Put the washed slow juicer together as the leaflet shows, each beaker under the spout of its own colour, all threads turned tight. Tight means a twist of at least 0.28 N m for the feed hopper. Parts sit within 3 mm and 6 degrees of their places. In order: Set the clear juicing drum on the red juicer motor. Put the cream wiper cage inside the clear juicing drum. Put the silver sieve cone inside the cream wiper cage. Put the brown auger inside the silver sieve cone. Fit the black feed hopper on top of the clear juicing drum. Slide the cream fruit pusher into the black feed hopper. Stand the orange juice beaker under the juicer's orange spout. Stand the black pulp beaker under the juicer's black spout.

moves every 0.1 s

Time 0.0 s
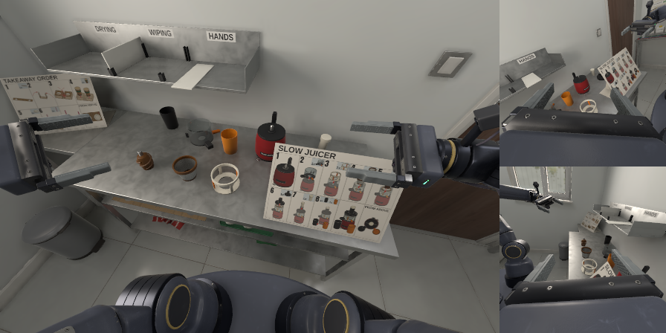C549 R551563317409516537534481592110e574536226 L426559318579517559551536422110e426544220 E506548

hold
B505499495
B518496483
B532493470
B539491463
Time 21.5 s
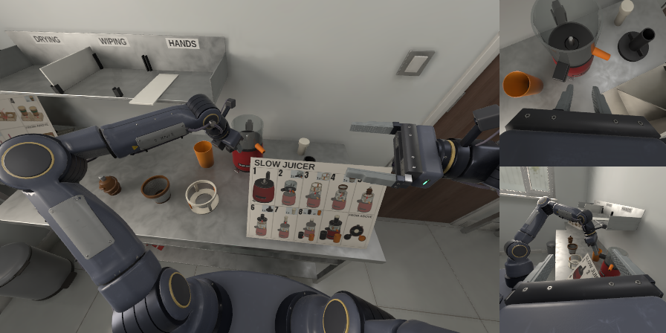C549 R551563317409516537534481592110e574536226 L486617372526589538583500445036e408560304 E506548

L486543486493484504500
L489543490493484504500
L491542491493485503500e506507513
L492539492494486502500e505509514
L494532494495488502500e505508513
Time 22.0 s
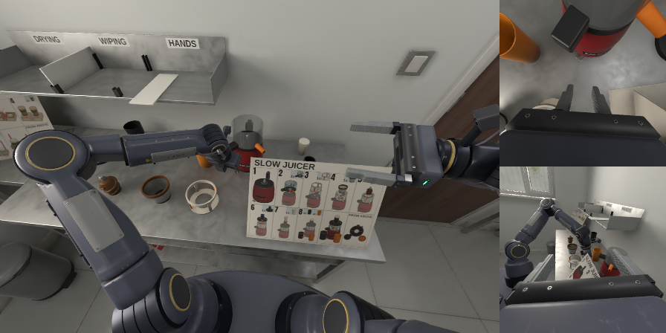C549 R551563317409516537534481592110e574536226 L481640367510594532596500471036e411562308 E506548

L496520496497492501500
L498510498
L499503499500499500500
hold
hold
R500499499 L500498499
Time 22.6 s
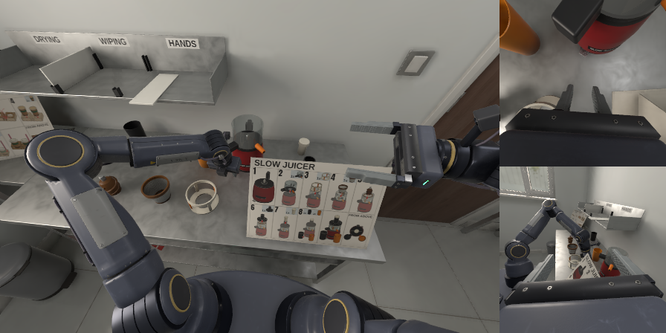C549 R551563317409516537534481592110e574536226 L480645367508595531597500476036e412563310 E506548

R500496499e500496501 L500495499e501496500
R500490499e500490500 L500489499e501490501
R499483499e500483500 L500483499e500484501
R499478499e500480500 L500478499e500480500
R500473499e500479499 L499473499e500478499
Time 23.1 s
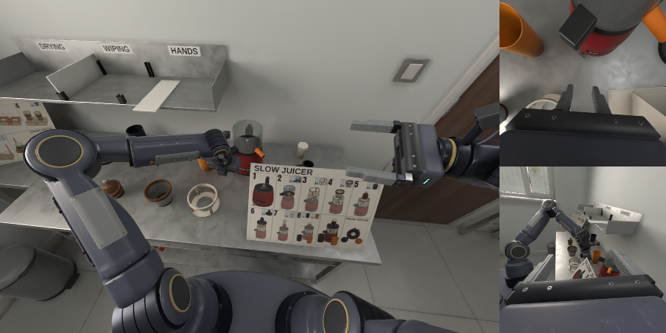C549 R551562317409516537534481592110e574537225 L480644366508595531597499476036e412564310 E506548

R500475498e500480499 L500474500e500478499
R500478498e500480500 L500478500e501479500
R500480499e500480501 L500480499e501480501
R500479499e500480501 L499480499e500480500
R500479499e500480500 L499479499e500480500
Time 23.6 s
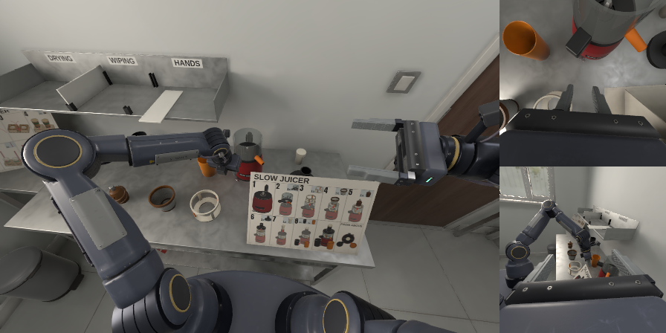C549 R551561317409516537534481592110e574537225 L480643367508595531597500476036e412564309 E506548

R499479499e500480500 L500479499e500481501
R499480499e500480500 L500480499e500481501
R500481499e500480501 L500481499e500481501
R500480499e501480501 L500480499e500481501
R500479498e501479500 L500479499e500480501
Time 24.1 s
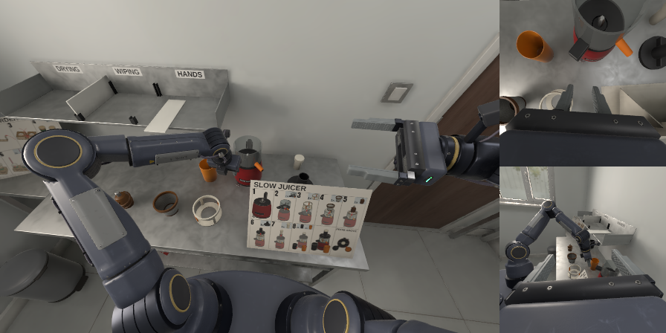C549 R551561317408516537534481592110e574537225 L480643367508595531597500476036e412564309 E506548

R500481498e500479501 L499481499e501480501
R500484499e500479502 L500483499e501481502
R499490499e501484502 L500489499e500487503
hold
hold
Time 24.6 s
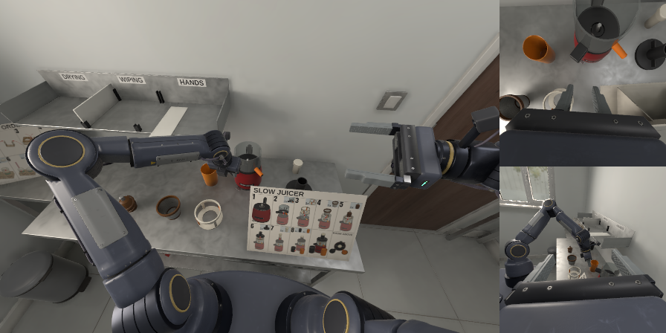C549 R551563317409516537534481592110e574536226 L480645367508595531597500476036e412564310 E506548

hold
hold
hold
L493505494500503500530
L485512489499506500500
L477518484499509500500
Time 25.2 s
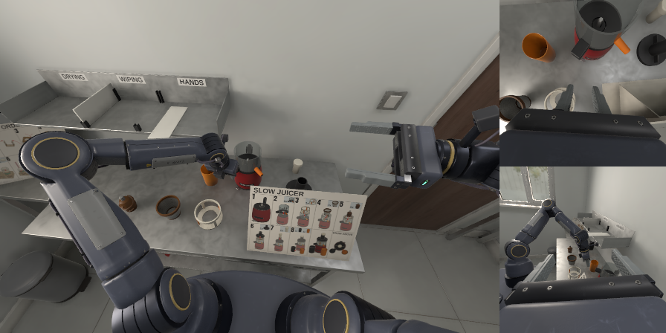C549 R551563317409516537534481592110e574536225 L477648364509595530596499472036e409564308 E506548

L472523480499511501500
L470527477499512501500
R500499499 L471528477499512501500
L471530478499512501500
L473532479499512501500
